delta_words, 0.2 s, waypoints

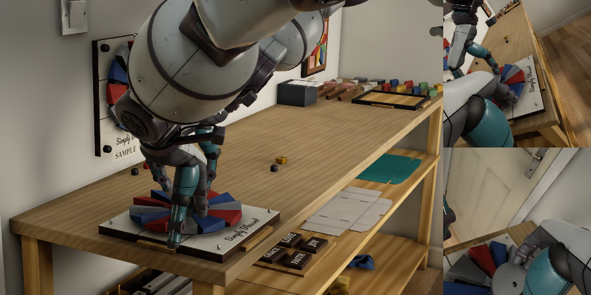R -65 438 1336, -2 100 -1, -100 -2 -3, 55, tips 20 16 153, 30 91 155, 5 93 154. L -51 437 1118, 0 100 1, -20 0 -98, 119, tips 21 14 152, 33 -128 154, 9 -130 155. Base. Camera 531, 1 27 96, 100 -2 0

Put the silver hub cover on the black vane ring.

R down 2 close 15t504528495i499480495m500495499 L right 0t500499500i500499500m500500500 B500500500
